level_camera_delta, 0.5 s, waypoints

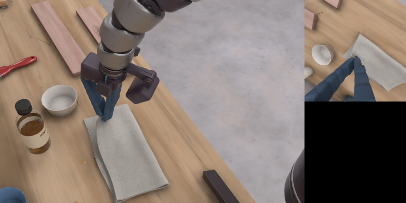R -121 717 598, -19 98 8, 91 21 -35, 0. Camera 783, 1 74 67, 100 -1 0

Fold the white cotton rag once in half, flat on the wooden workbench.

R486502498502509505500
